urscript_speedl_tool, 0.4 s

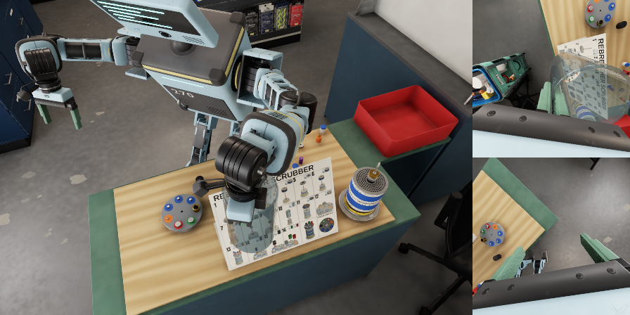R -618 709 742, -7 97 -25, -97 0 26, 110. L -9 628 327, 1 100 -1, 19 1 98, 5. Base. Camera 1084, -4 78 62, 100 5 0

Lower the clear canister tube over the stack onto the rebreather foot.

speedl(in_tool([0.000, 0.000, 0.000, 0.00, 0.00, 0.00]), a=5) # right
rq_move(0) # right
speedl(in_tool([-0.060, 0.046, -0.076, 0.00, 0.00, 1.38]), a=5) # left
rq_move(254) # left
set_base([0.000, 0.000, 0.000])
